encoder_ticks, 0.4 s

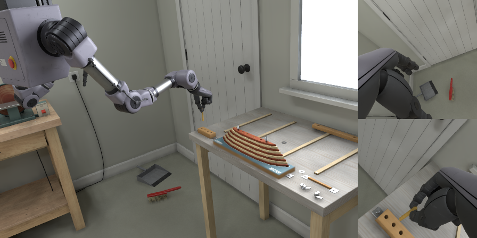R joints 29 0 69 -3 -61 5, 649 -278 137, 0 0 -100, 100 -8 0, 0, tips 14 39 124, 21 55 125, 5 44 67, -11 40 59, -27 38 54. L joints 4 31 130 26 -92 19, 460 354 294, 1 0 -100, -100 1 -1, 96, tips 15 12 123, 26 -105 124, 5 -106 125, -16 -106 122, -39 -100 104. Torso joints 657. Base. Camera -502 -1165 661, 69 63 -36, 64 -76 -13
2377,2047,2838,2012,1351,2106,0,14,39,124,21,55,125,5,44,67,-11,40,59,-27,38,54,2096,2402,3524,2344,1002,2260,96,15,12,123,26,-105,124,5,-106,125,-16,-106,122,-39,-100,104,657,0,0,2048

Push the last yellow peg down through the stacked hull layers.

2339,2187,2960,2162,1263,2075,0,17,49,121,20,43,121,5,44,64,-11,41,57,-27,39,51,2096,2401,3524,2343,1001,2259,96,15,12,123,26,-105,124,5,-106,125,-16,-106,122,-40,-100,104,657,0,0,2048
